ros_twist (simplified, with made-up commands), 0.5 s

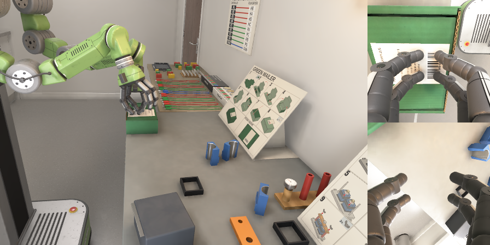R 524 -210 1014, 37 -21 -91, 78 -45 42, 60, tips 18 -38 147, 18 38 147, -18 38 147, -18 -38 147. L 497 -26 927, 0 1 -100, -100 0 0, 14, tips 18 15 147, 18 -15 146, -18 -14 146, -18 15 147. Base. Camera 502 -1075 1353, 18 89 -41, 98 -17 7

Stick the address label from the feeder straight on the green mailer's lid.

right_twist: {linear: {x: -0.001, y: 0.000, z: 0.001}, angular: {x: 0.00, y: 0.00, z: 0.00}}
right_gripper: {position: 0.061}
right_thumb: {thumb_x: 0.000, thumb_y: 0.000, thumb_z: 0.000}
right_index: {index_x: 0.000, index_y: 0.000, index_z: 0.000}
right_middle: {middle_x: 0.000, middle_y: 0.000, middle_z: 0.000}
right_ring: {ring_x: 0.000, ring_y: 0.000, ring_z: 0.000}
left_twist: {linear: {x: -0.002, y: 0.038, z: -0.025}, angular: {x: 0.00, y: 0.00, z: 0.00}}
left_gripper: {position: 0.014}
left_thumb: {thumb_x: 0.000, thumb_y: 0.000, thumb_z: 0.000}
left_index: {index_x: 0.000, index_y: 0.000, index_z: 0.000}
left_middle: {middle_x: 0.000, middle_y: 0.000, middle_z: 0.000}
left_ring: {ring_x: 0.000, ring_y: 0.000, ring_z: 0.000}
cmd_vel: {linear: {x: 0.000, y: 0.000}, angular: {z: 0.000}}
